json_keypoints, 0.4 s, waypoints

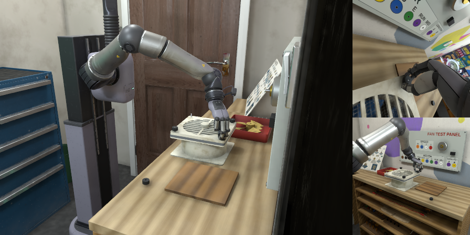R 595 -193 108, 0 0 -100, 53 -85 0, 14, tips 12 24 104, 20 51 105, 4 51 105, -9 35 47. Base. Camera 778 -1035 463, -36 87 -33, 92 38 0
{"arm": {"points": [595.4, -193.2, 228.1, 586.3, -178.1, 108.2, 604.5, -207.3, 108.1], "thumb": [11.9, 24.1, 104.4], "index": [20.5, 51.0, 105.2], "middle": [4.5, 51.2, 104.9], "ring": [-8.5, 35.4, 47.2]}, "base": [0.0, 0.0, 0.000]}

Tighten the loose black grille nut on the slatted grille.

{"arm": {"points": [596.1, -191.2, 228.6, 599.2, -181.6, 108.6, 592.5, -201.0, 108.7], "thumb": [15.1, 37.4, 100.8], "index": [18.8, 44.4, 103.4], "middle": [5.5, 46.1, 102.9], "ring": [-8.5, 36.4, 47.1]}, "base": [0.2, 0.2, 0.000]}
